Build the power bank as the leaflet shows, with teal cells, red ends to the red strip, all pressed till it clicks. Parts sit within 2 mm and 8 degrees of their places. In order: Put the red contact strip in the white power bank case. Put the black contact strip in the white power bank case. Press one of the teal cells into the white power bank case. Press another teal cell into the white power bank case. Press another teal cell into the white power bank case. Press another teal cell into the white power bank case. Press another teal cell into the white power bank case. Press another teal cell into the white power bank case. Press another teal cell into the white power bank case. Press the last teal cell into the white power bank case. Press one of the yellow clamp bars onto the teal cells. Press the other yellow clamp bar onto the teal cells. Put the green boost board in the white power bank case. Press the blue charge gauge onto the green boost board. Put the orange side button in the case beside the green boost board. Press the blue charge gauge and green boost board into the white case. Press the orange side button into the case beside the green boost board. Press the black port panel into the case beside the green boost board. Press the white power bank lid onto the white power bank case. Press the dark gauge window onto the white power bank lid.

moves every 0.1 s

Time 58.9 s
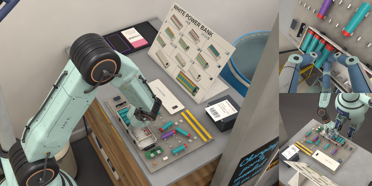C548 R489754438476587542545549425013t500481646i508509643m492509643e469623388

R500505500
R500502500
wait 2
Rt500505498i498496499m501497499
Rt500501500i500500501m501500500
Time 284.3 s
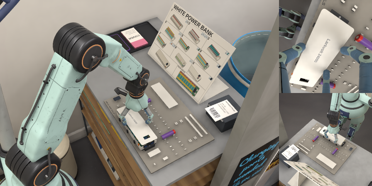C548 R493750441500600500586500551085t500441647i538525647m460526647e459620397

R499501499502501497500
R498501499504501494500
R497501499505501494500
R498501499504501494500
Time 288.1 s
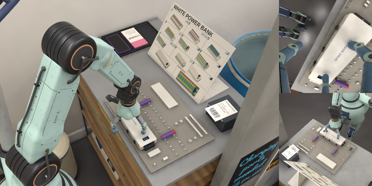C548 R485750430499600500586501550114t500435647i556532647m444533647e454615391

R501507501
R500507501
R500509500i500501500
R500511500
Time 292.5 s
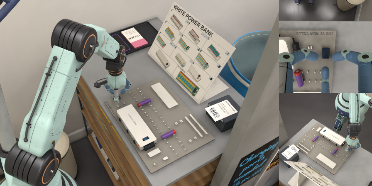C548 R470755475500600500499500600034t500475632i522512632m479512632e451630417

hold
hold
R500506501
R501513502500501500500
R501514501
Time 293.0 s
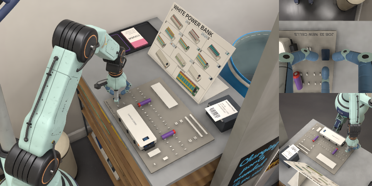C548 R470758475500600500500500600034t500475632i522512632m479512632e452632418

R500511500
R500507500
R500502500
hold
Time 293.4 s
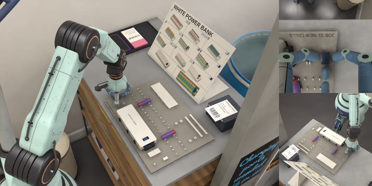C548 R470761475500600500500500600034t500475632i522512632m479512632e452634420

hold
Rt500506500i495497500m505497500
Rt500501500i499500500m501500500
Rt500502499i496498498m504498498
Rt500503500i496498500m504498500
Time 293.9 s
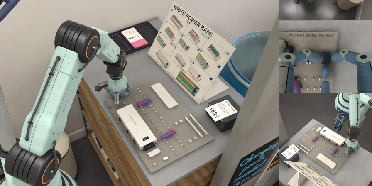C548 R470761475500600500500500600028t500477632i519511632m481511632e452634419

hold
Rt500504501i497498501m503498501
Rt500504500i496498500m503498500
Rt500499500i499499500m501499500
Rt500501498i497498498m502499498
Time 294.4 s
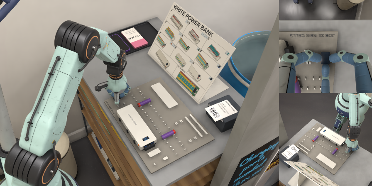C548 R470761475500600500500500600019t500481632i515509633m486508632e452633419

Rt500502498i496497497m504498497
hold
R500498500t500503499m504498498
R500493500
R500481500
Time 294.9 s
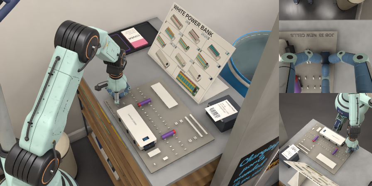C548 R470759475500600500500500600018t500482632i514508632m486508632e452633419

R502472497i496498498
R509475482
R518483466
R523492456
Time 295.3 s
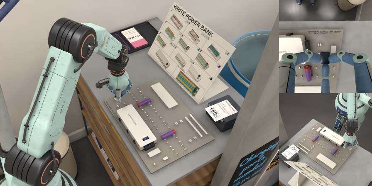C548 R475749468500600500500500600018t500482632i514509632m486508632e452625410

R525498454
R526500452
R525500452
R525500451
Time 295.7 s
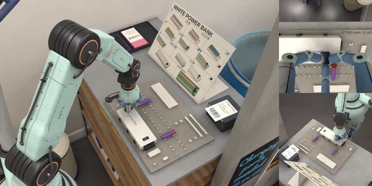C548 R486749447499600501500499600018t500482632i514509632m486508632e455620399

R525500453
R525500453
R524501456
R517507467
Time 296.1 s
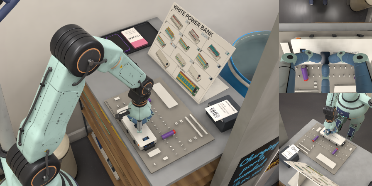C548 R497749427499600501500499600018t500482632i514509632m486508632e459617390

R510513481499499499500
R504510493
hold
hold
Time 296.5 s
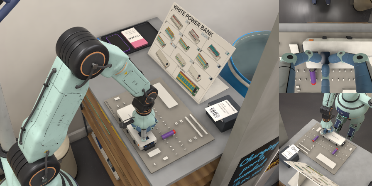C548 R499753422500600500499500600018t500482632i514509632m486508632e461618389

R500500500
R501500499
R505501494
R508502489499500501500
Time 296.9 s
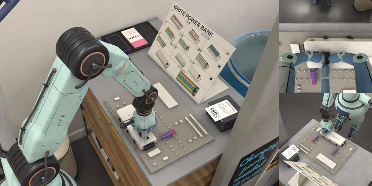C548 R500753421500600500499500600018t500482632i514509632m486508632e462618389

R508505489
R507507492
R504504496
Ri498497499m503497498
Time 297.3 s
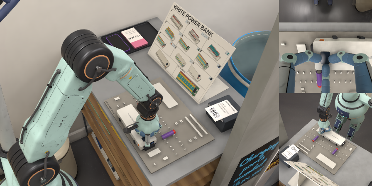C548 R503755417499600499499501600017t500482632i514509632m487508632e464620388

hold
hold
Rt500501499i499499499m501498499
Rt500500499i499500500m500501500
Rt500498500i502501500m498501500
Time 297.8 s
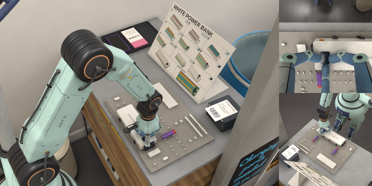C548 R503755417499600499499501600017t500482632i514509632m487508632e464620388

Rt500495500i504502500m496502500
Rt500493501i507504500m493504500
Rt500496501i507504501
Ri504502501m496502501
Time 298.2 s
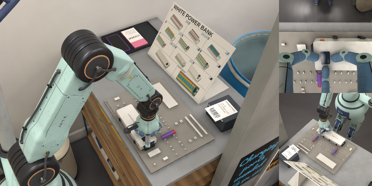C548 R503755417499600499499501600030t500476632i519512632m481511632e464620388

hold
R500498499500502500500i501500501
R501493498501506501500i502500501
R501492496502510501500i501500500m499500500
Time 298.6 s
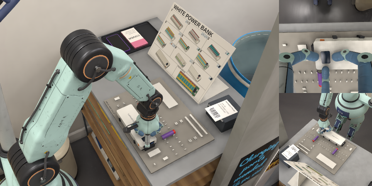C548 R503753417499600500503500600032t500476633i521512633m479512632e464619387

R502495494503514502500
R502499493504516503500
R503500494504516503500
R503500493503516503500
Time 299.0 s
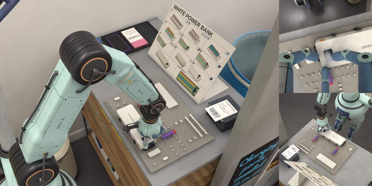C548 R504752414496600505525496597033t500476633i521512633m479512632e464618384

R502500493503517503500
R502500494503515503500
R502500494503513503500
R501500496502509502500
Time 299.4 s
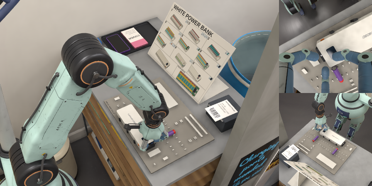C548 R505752412493599511547494588033t500476633i522512633m479512632e465618382

hold
R500500500500501500500
hold
hold
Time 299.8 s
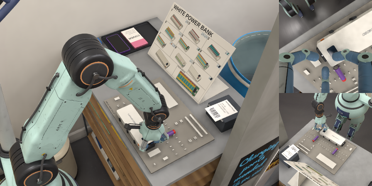C548 R505752411493599512550493586033t500476633i522512633m479512632e466618382

R500504501
R499507501
R499507501
R500506500
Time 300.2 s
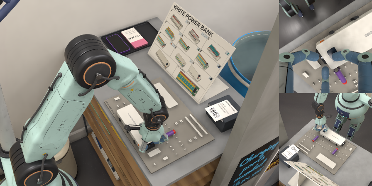C548 R505755412493599512550493586033t500476633i522512632m479512632e467619383

R500507500
R500508499
R500510499
R501512499i499500504
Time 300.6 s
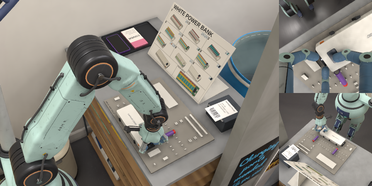C548 R504756412493599512550493586033t500476633i522512628m479512632e468620383

Ri499500505
R501509499i499500507
Ri499500508
Ri499501509
R501508498i499501510
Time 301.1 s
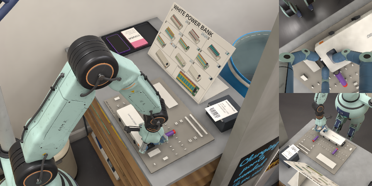C548 R505756412492599513550492586033t500476633i522512628m479512632e469620383

R501504498i500501511
R501500498i500502511
R500498498
R500497499
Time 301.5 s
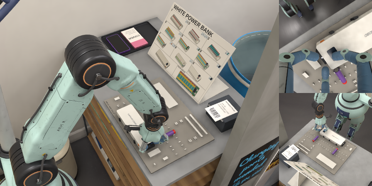C548 R505754412493599513550493586033t500476633i521512636m479512632e467619382

R501496500
R501494500i501502502
Ri501501499
R500498499i500499495
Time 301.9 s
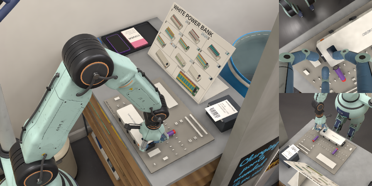C548 R505752412493599512550493586034t500476633i521514638m479512632e466618382

Ri500499495
R500500500i500499496
R500499500t500495500i505502498m496503500
R500491500t500490504i515508510m485509511
R499480500t500483512i518510513m481511514
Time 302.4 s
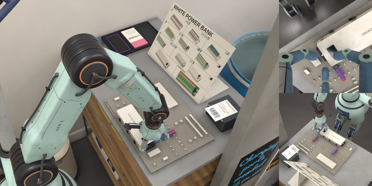C548 R505750411493599512550493586044t500471634i526515636m474515636e464617381

R492470502499500500500t500481513i515509511m485509511
R484464504498500499500t500487508
R474466507496500498500
R466471509495500498500
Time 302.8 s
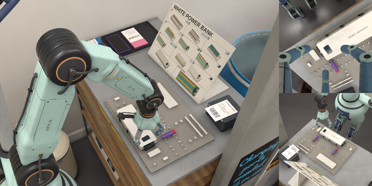C548 R498736413495599509550495586079t500453647i541524647m459524647e451610377

R464476509494500498500
R464478509494500498500
R471482508496500498500
R480487505497500499500
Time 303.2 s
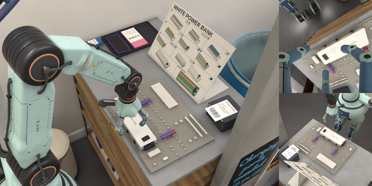C548 R484727416500600501550499587080t500452646i542524647m459524647e438605371

R490494502
hold
hold
hold
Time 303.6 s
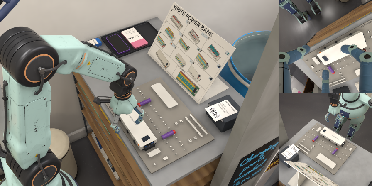C548 R481725417499600499550501587080t500452646i542524647m459524647e437605370

hold
hold
hold
hold
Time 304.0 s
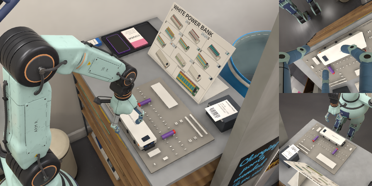C548 R481725417499600499550501587080t500452646i542524647m459524647e437605370

hold
hold
hold
hold
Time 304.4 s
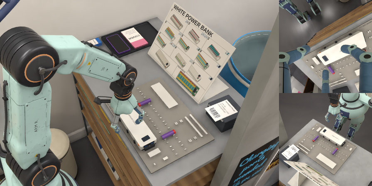C548 R481725417499600499550501587080t500452646i542524647m459524647e437605370

done
